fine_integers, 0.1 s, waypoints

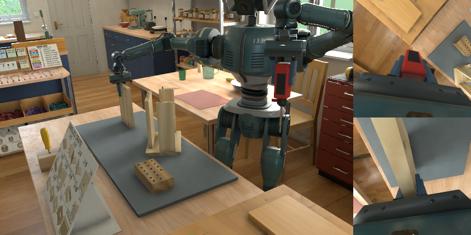R 146 -708 196, -1 -1 -100, 87 -49 -1, 18. L 502 264 460, 14 4 -99, -4 -100 -4, 42. Base. Camera 1485 500 737, -78 -50 -37, -52 85 -5
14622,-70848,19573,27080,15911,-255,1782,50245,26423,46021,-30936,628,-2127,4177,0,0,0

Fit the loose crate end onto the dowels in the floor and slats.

14607,-70814,20689,27088,15903,-161,49,50117,26115,46104,-30948,670,-2115,3191,13,21,0
